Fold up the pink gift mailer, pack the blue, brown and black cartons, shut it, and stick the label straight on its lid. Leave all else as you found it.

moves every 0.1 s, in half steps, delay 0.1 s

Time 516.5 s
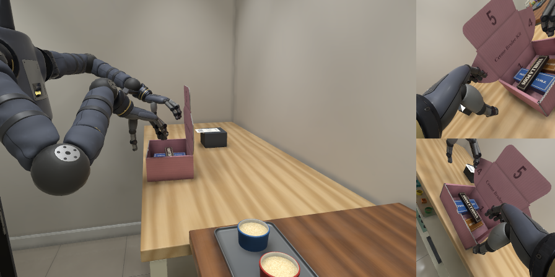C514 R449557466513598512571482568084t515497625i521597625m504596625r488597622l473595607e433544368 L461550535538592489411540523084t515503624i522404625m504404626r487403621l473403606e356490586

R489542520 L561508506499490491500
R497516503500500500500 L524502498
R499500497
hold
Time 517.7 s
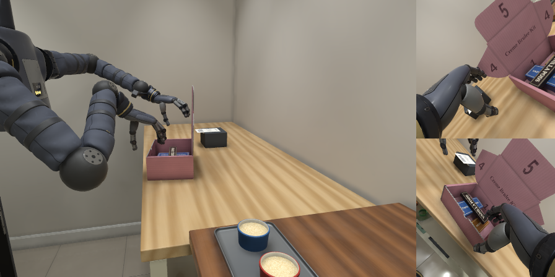C514 R447559474508599506588490546071t515502625i521588625m504588625r488589622l473586610e434550388 L464550544542590487414544527084t515503624i522404625m504404626r487403621l473403606e355487586

R502498520498528506500t500503500i500495500m500495500r500495500l499497500 L487494527500508500500
R501498515496522505500i500495500m500495500r500495500l500496500e503498546 L490494522500506500500
R502498513496520505500t500502500i500495500m500495500r500495500l500496500e511490537 L491496520500506500500e494482498
R501500517498522506500t500503500i500495500m500495500r500495500l500497500e520476534 L489496520500506500500e487494500
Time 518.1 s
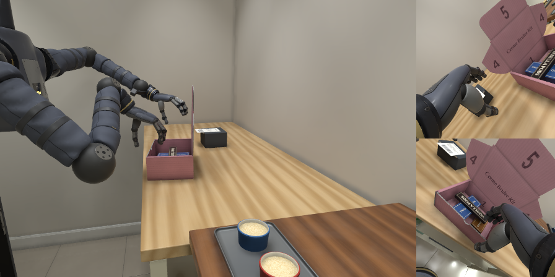C514 R448559478505600503596495529063t515505625i521582625m504582625r488583622l473582610e434550399 L462548549542590485416544532084t515503624i522404625m504403626r487403621l473403606e354480585

R498502525498526506500i500495500m500495500r500495500l500497500e552434533 L484496528499508502500e478504503
R501510522498528506500t500503500i500495500m500495500r500495500l500497500e570404524 L484496528499508502500
R504526512496524505500t500503500i500495500m500495500r500495500l500497500e548428514 L490500516
R502536505499514504500i500495500m500495500r500495500l500497500e521466505 L499500504500502500500
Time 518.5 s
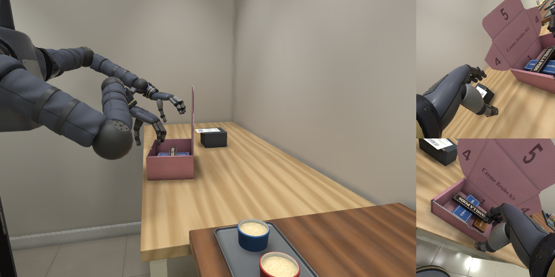C514 R448562482501600500599499510053t515508625i521576625m504576625r488577622l472578610e445535404 L459548554540590482417544536084t515503624i522404625m504403626r487403621l473403606e350481585

R499536502t500503500i500495500m500495500r500495500l500497500e511482498
R501534498t500504500i500495500m500495500r500495500l500497500e509484492
R500534500t500504500i500495500m500495500r500495500l500496500e506488494
R499528502t500505500i500495500m500495500r500495500l500496500e501498496
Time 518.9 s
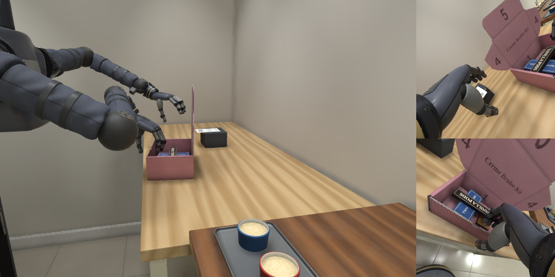C514 R448569482501600500600499508043t515512625i521570625m504570625r488571622l472574610e447532403 L459548554540590482418544536084t515503624i522404625m504403626r487403621l473403606e350481585

R500514500t500506500i500495500m500495500r500495500l500496500
Rt500506500i500495500m500495500r500495500l500496500
Rt500507500i500495500m500495500r500495500l500495500
Rt500507500i500495500m500495500r500495500l500495500
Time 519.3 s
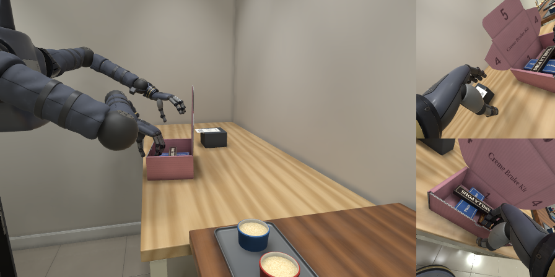C514 R448571482501600500600499508030t515519625i521564626m504564625r488564622l472569610e447532403 L459548554540590482418544536084t515503624i522404625m504403626r487403621l473403606e350481585

Rt500507500i500494500m500495500r500495500l500494500
Rt500507500i500494500m500495500r500495500l500494500
Rt500507500i500494500m500495500r500495500l500494500
Rt500507500i500494500m500495500r500495500l500494500
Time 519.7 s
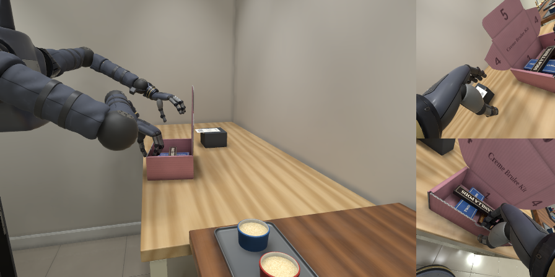C514 R448571482501600500600499508015t515527625i521557626m504557625r488558622l472562610e447532403 L459548554540590482418544536084t515503624i522404625m504403626r487403621l473403606e350481585

Rt500507500i500494500m500495500r500495500l500494500
Rt500507500m500495500r500495500l500494500
Rt500507499r500496500l500495500
Rt500507499
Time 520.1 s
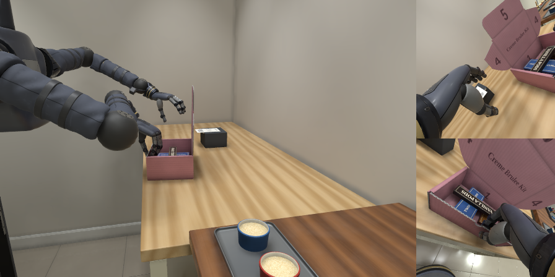C514 R448571482501600500600499508001t515535625i521551626m504552626r488552622l472554610e447532403 L459548554540590482418544536084t515503624i522404625m504403626r487403621l473403606e350481585

Rt500508498i500494498m500498499r500495500l501495499
R500500500t502523491i499486494m500494497
Rt505536481i498478489m500490494r501495497
Rt506541476i497476488m501489494r501492496
Rt506541476i497476487m501489494
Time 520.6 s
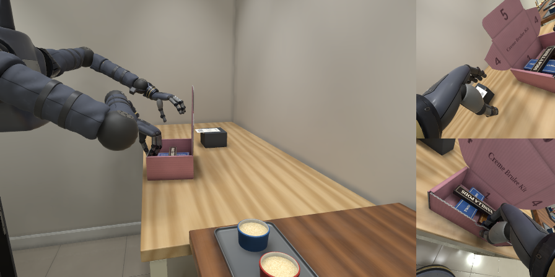C514 R448571482501600500600499509000t515538624i521549625m504550625r487550622l472550609e447532403 L459548554540590482418544536084t515503624i522404625m504403626r487403621l473403606e350481585

Rr501494497l500499500
R501500496r502493497 L499500497
R505500491500498500500 L498500493500496500500
R509500486499496502500l501498499 L496500488500494500500
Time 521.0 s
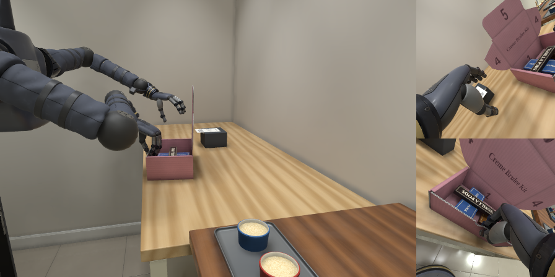C514 R448571482501600500600499509000t515538624i521549625m504550625r487549622l472550609e447532402 L459548554540590482418544536084t515503624i522404625m504403626r487403621l473403606e350481585

R513500481499494502500 L498500482500492500500
R516500478500492500500 L499500478500490500500
R519500475500490500500 L502502475500490500500
R520500473500490500500 L506504475500490500500
